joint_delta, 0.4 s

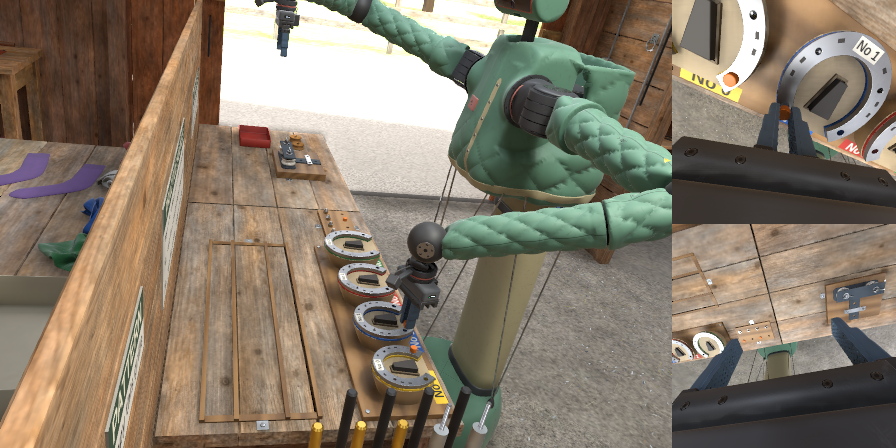R joints 111 51 -95 103 -75 98 -128, 755 -268 1371, 0 0 -100, 0 -100 0, 110. L joints 92 92 -118 117 -103 67 -138, 513 605 948, 0 0 -100, 25 -97 0, 13. Torso joints 827. Base. Camera 977 1530 1664, -24 -86 -44, -97 19 15

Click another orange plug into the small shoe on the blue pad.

L497498499500498497502488 B500500500
